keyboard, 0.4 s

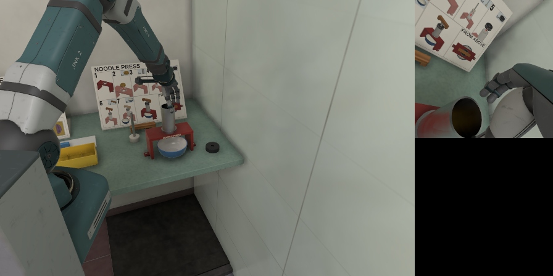R -130 495 1012, 12 99 0, 15 -2 99, 67, tips 8 4 124, 21 86 125, 4 86 125. Base. Camera 1525, 1 54 84, 100 -2 0

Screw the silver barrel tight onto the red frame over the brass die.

> a17 f2 s12 k1 q11 l8 x2 thumb 3 4 0
